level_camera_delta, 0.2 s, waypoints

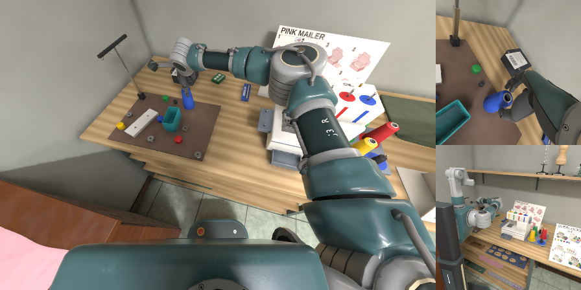R -145 433 555, 0 100 0, -26 0 97, 48, tips 15 14 125, 23 78 126, 6 77 125, -10 40 66, -21 39 59. Base. Head 0 59. Camera 541, 0 86 51, 100 0 0

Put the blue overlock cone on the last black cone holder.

R500513500500500500492t500504500i500495500m500495500r500500499l501500499 B500500500
